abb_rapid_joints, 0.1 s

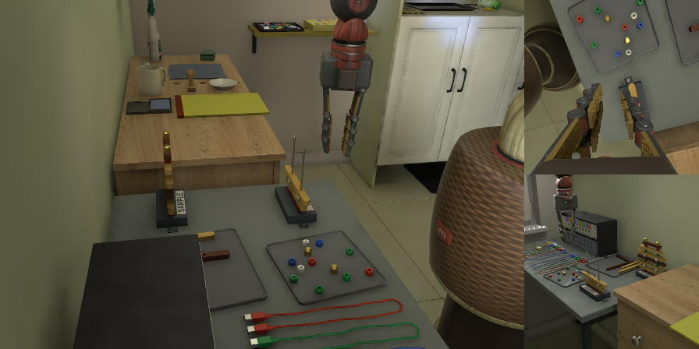R joints 6 -5 35 111 -1 40 -85, 452 -50 1010, 0 -1 -100, 98 -18 0, 26. Torso joints 252. Base. Camera 735 781 1384, -14 -88 -46, -99 14 3
MoveAbsJ [6.5,-5.5,35.1,110.6,-1.0,39.6,-85.1], vmax, fine, tool0;
g_MoveTo 25.7;
Set_torso [252.2];
Set_base [0.0,0.0,0.0];

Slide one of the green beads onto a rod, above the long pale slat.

MoveAbsJ [1.0,-5.2,37.7,112.7,-0.5,35.1,-74.0], vmax, fine, tool0;
Set_base [0.1,-0.1,0.0];
